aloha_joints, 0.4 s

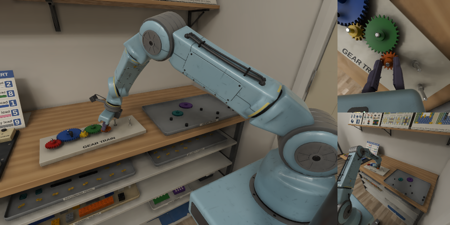R joints -36 57 -16 79 39 38 103, 650 341 53, 21 33 -92, 85 -53 0, 26. Torso joints 524. Camera -67 413 455, 79 -42 -45, -47 -88 1
[-0.623, 0.994, -0.276, 1.377, 0.673, 0.666, 1.797, 0.36, 0.524]

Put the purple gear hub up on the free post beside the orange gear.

[-0.624, 0.995, -0.278, 1.373, 0.670, 0.669, 1.798, 0.39, 0.524]
